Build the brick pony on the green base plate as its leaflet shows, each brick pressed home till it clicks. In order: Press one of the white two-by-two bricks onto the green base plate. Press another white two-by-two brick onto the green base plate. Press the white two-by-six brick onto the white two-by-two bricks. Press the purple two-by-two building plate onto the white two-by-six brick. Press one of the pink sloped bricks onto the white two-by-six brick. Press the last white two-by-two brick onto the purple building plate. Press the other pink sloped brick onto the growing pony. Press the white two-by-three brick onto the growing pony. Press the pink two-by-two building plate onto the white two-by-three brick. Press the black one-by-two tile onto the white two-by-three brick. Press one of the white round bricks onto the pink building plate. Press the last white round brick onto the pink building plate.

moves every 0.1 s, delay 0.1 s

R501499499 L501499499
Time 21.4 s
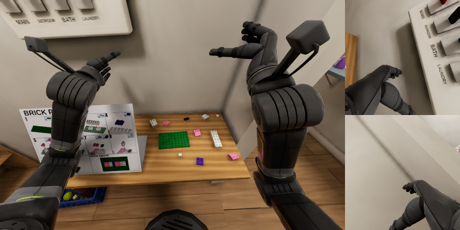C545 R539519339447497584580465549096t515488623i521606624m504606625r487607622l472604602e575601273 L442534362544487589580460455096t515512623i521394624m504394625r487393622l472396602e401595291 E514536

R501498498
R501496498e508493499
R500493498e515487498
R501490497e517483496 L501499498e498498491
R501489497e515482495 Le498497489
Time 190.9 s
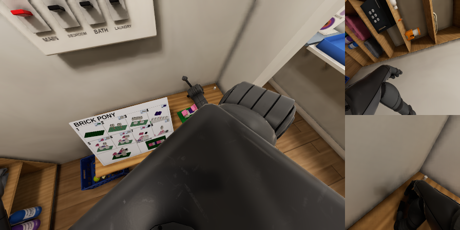C562 R538668386475593528575500566029t516517607i516577608m506544574r490540565l478539559e559626282 L342576271448487584581460543096t515512623i521394624m504394625r487393622l472396602e410611178 E456562

R500512500t500504500i500497500
R499506501t501506500i501495500
Ri501495500
R500501500i501495500
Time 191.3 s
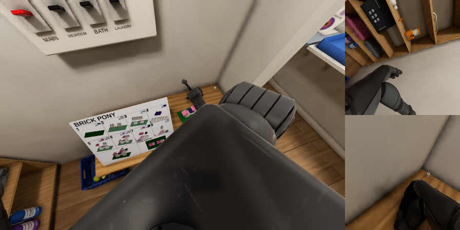C562 R538674386475593528574500567025t516519607i516575608m506544574r490540565l478539559e558626281 L342576271448486584581460543096t515512623i521394624m504394625r487393622l472396602e410611178 E456562

Rt500502500i500495500
Ri500495500
Rt499497500i500495500
Ri501495500
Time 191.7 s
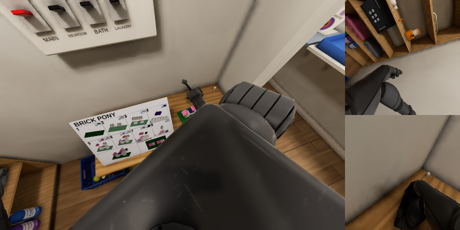C562 R538674386475593528574500567019t517522607i517568608m506544574r490540565l478539559e558626281 L342576271448486584581460543096t515512623i521394624m504394625r487393622l472396602e410611178 E456562

Ri501495500
Ri501495500
Rt500503500i500498499m500500499
Rt500507499i500497498m500500497r500501498l501500498
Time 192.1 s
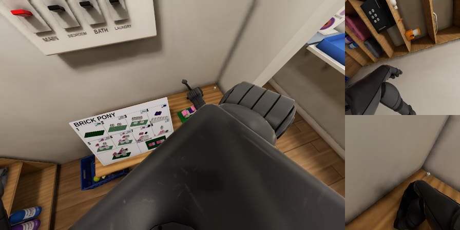C562 R538674386475593528574500567019t517520606i518564608m506544574r490540565l478539559e558626281 L342576271448486584581460543096t515512623i521394624m504394625r487393622l472396602e410611178 E456562

Rt500510498i501495496r500500497
Ri501493496m500500497l501501497
Rt500505498m500500497r500500497
R500501501m500500497r500500497l501500498
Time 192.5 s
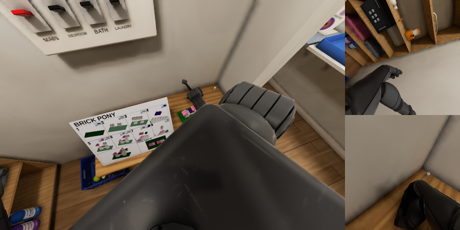C562 R538674386475593528574500567016t518524607i517566608m506544571r491540563l479539557e558626281 L342576271448486584581460543096t515512623i521394624m504394625r487393622l472396602e410611178 E456562

Rm500500497l500500498
Rt499505497m500500497r500500497l500500498
hold
Rm500500497r499501497l500501498
R500500501
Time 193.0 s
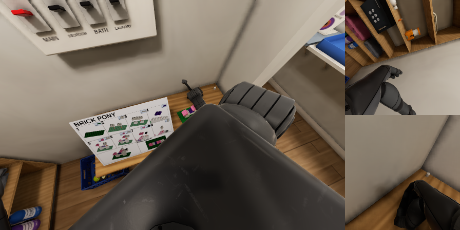C562 R538674386475593528574500567016t518524607i517566608m506544567r491540559l479540554e558626281 L342576271448486584581460543096t515512623i521394624m504394625r487393622l472396602e410611178 E456562

R500492501m500500497l500501498
R500482501t498503498i501492497m500501498r500501499l500501498
R500471499499498500500t498500498i501495498e511497503
R501467497498496500500r500502500e517495504
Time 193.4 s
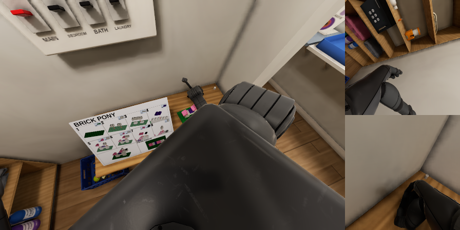C562 R538669386475593528574500567016t518524607i517566608m507545563r490541557l478542552e559626281 L342576271448487584581460543096t515512623i521394624m504394625r487393622l472396602e410611178 E456562

R505468492496489500500m500500501l500500501
R508473487495481501500t500502499i501494498
R512477482494473501500t500503499r500501499l501500500
R515479480494469501500t500504498i501493497m500500499l500500499
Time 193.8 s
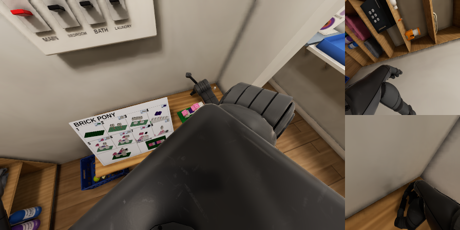C562 R540657381470594517559504580017t517523607i518565608m506545564r490543557l478542552e570622281 L343576271448486584581460543096t515512623i521394624m504394625r487393622l472396602e410611178 E456562

R517480478495467501500t499505498
R516481478497466501500i501491496
R513482476499466502500
R509485473500466502500t500505497
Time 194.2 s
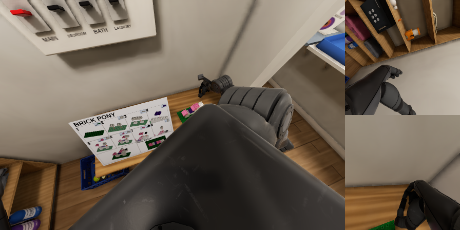C562 R546649371466594496516510598017t517524607i517566608m507545563r490543556l478542551e594606279 L342576271448486584581460543096t515512623i521394624m504394625r487393622l472396602e409610178 E456562

R505491468503467503500i502492496e528464484
R501497465505469504500e510485474
R498503469506476505500e497501471
R496505476505482504500e496502478
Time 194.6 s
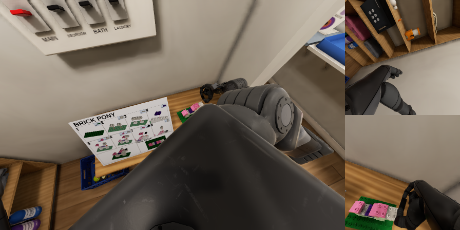C562 R548646358467593485475506597016t517524607i518566608m507545563r490543556l478542551e605592272 L342576271448486584581460543096t515512623i521394624m504394625r487393622l472396602e409610178 E456562

R497504487503490503500t499503497i501492497e499500489
R498501496t499500498i500495498
R499500500m500500501
Rr500499501l501500501
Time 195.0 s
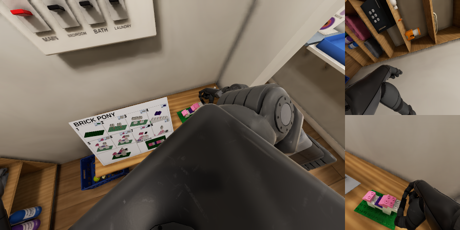C562 R547647352465593485459500591017t517524607i518566608m507545563r490543556l478542551e604593267 L342576271448486584581460543096t515512623i521394624m504394625r487393622l472396602e409611178 E456562

Rm500500502
R499503501499501501500l501499501
R499507501498502501500
R499509501499502501500
R499508501
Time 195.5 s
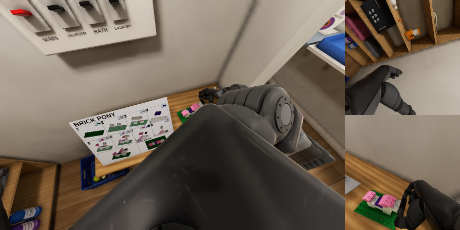C562 R547649352464592484460501592017t517523606i517565608m506545565r490542557l478541552e604594267 L342576271448486584581460543096t515512623i521394624m504394625r487393622l472396602e409610178 E456562

R499506501
R499503501
R500502501
R500502500
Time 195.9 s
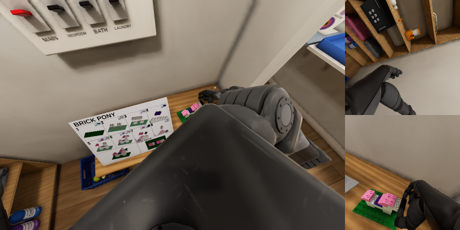C562 R547651352464592484461500592017t517523606i517565608m506545565r490542557l478541552e603595267 L342576271448486584581460543096t515512623i521394624m504394625r487393622l472396602e409610178 E456562

R499502500
R499502500
hold
hold
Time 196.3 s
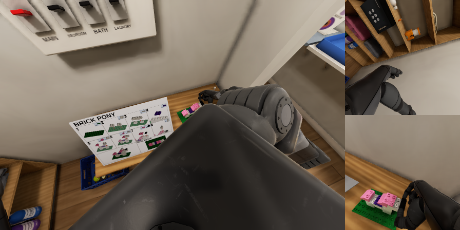C562 R547652352464592484461500592017t517523606i517565608m506545565r490542557l478541552e603595267 L342576271448486584581460543096t515512623i521394624m504394625r487393622l472396602e409611178 E456562

Ri501498499
Rt500500501i500499500
R500500500t500499500i500501500
Rt500498500i500502500
Rt499497500i499503500
R499498500t499496500i499503500
R499490500t499495501i499509500m500499503r500499502l500499502
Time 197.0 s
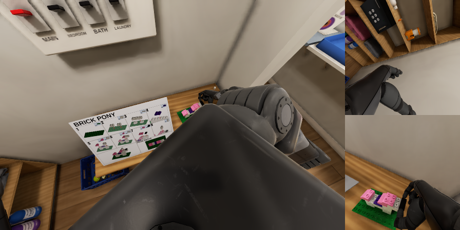C562 R547652352464592484461500592020t517522606i518567608m506545565r490542557l478541552e603595267 L342576271448486584581460543096t515512623i521394624m504394625r487393622l472396602e409611178 E456562

R499483500500499500500t501503500i500501500m500499509r500498509l500498508
R498484501500494499500t501505500m500499509
R497489501500488497500
R496495501501480495500t500501500e501501519
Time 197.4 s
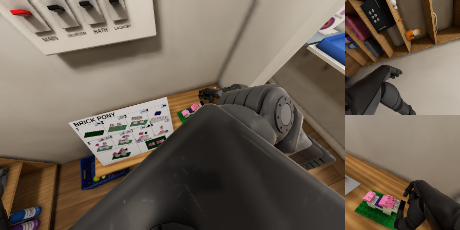C562 R547648352464592484459500591024t516519607i517572608m507543570r490540562l478539557e604593268 L342576271448486584581460543096t515512623i521394624m504394625r487393622l472396602e409610178 E456562

R495498501503472493500t500502499i500497499m500500499r500500499l501500499e500502525
R494499501504469493500t500501500i500499500m499500500r499500500l501500500
R495499500504468493500i500498499r499500500
R495499499505468494500t500501500i500501500m500500501r500500501
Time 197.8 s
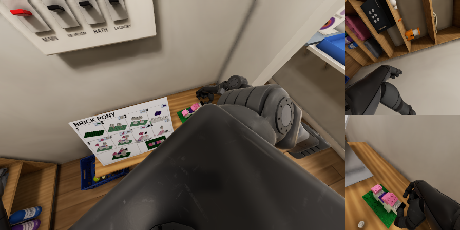C562 R546646352478595477432502574018t517523606i517568608m506543574r490540565l479539559e606592278 L342576271448486584581460543096t515512623i521394624m504394625r487393622l472396602e409610178 E456562

R494500499506468494500t500501500
R494500498506467495500
R495500498507468496500
R495500498508468497500
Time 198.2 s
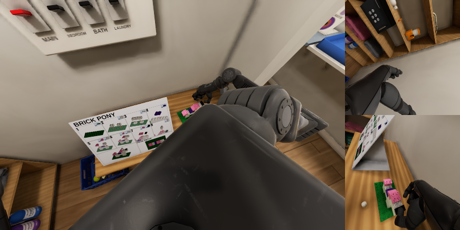C562 R545646351500598480405506530016t517525606i517569607m506543574r490540566l479539560e607587291 L342576271448486584581460543096t515512623i521394624m504394625r487393622l472396602e409610178 E456562

R496500498508468497500
R496500498508468498500
R496500497508470499500
R497501498506475500500
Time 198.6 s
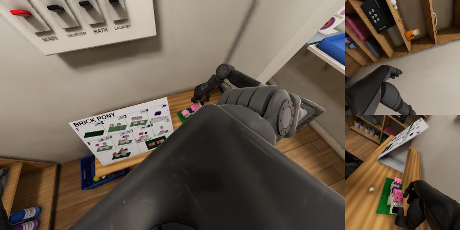C562 R544647351509599492401509490016t517525606i517569607m506543574r490540566l479539560e606584300 L342576271448486584581460543096t515512623i521394624m504394625r487393622l472396602e410610178 E456562

R498502499504482500500
R498502499502491500500
R499500500501497500500
R499499500
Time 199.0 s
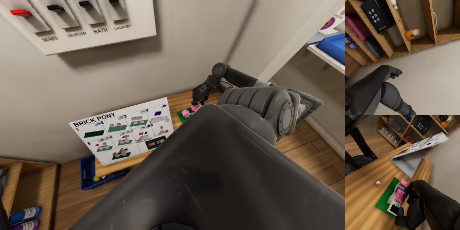C562 R543648350510599504410511459016t517525606i517569607m506543574r490540566l479539560e606583304 L342576271448487584581460543096t515512623i521394624m504394625r487393622l472396602e410610178 E456562

hold
hold
hold
R499502500
R500505500501501500500
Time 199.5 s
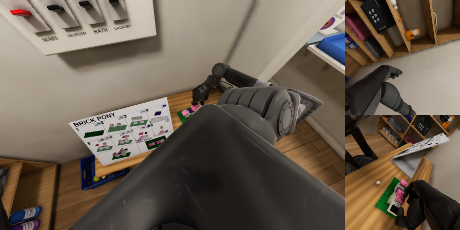C562 R543648350510599504410511458016t517525606i517569607m506543574r490540566l479539560e606582304 L342576271448486584581460543096t515512623i521394624m504394625r487393622l472396602e410610178 E456562

R500505500
R499505499
R498504500
R499503500
